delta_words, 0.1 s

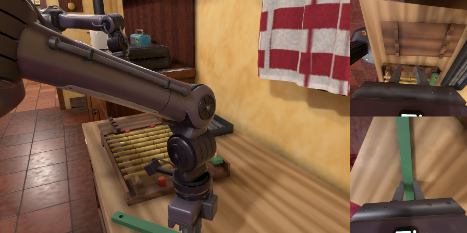R 22 415 405, 0 100 1, 44 -1 90, 23. L -207 287 1026, 8 98 -18, 92 -1 40, 36. Base. Camera 430, -1 35 94, 100 3 0

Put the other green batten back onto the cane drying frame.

R up 9 away 1 close 23 L right 0 B500500500
